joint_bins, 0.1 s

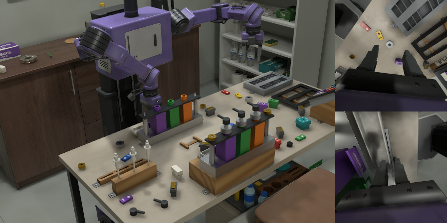R joints 118 25 44 138 -82 -62 36, 294 -111 31, 4 -5 -100, -100 6 -5, 20. L joints 153 94 39 117 -43 -127 14, 399 421 200, 0 0 -100, 84 54 0, 58. Torso joints 735. Base. Camera 1576 -1066 926, -68 56 -47, 65 76 -5

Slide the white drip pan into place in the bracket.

128 128 128 128 128 128 128 54 128 128 128 128 128 128 128 158 128 128 128 128
